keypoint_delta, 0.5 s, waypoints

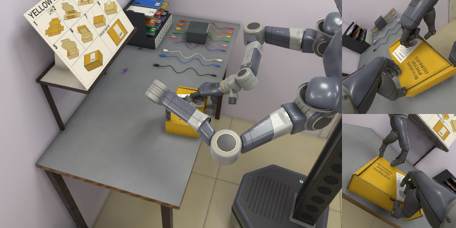R 111 933 932, -26 96 7, -93 -27 24, 26, tips 16 18 107, 16 75 108, 6 44 75, -10 41 66, -22 39 59. L -19 920 880, -1 100 -2, -25 -2 -97, 40, tips 15 -19 124, 21 -74 125, 4 -73 125, -12 -75 121, -27 -77 109. Base. Camera 1005, -1 73 69, 100 2 0

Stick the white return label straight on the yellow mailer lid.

R545516482406469524429441518t500501499i500500500m500500500r500500500l500500500 L499509499501499503499499495t500497500i500502500m500501500r500500500l500499500 B500500500
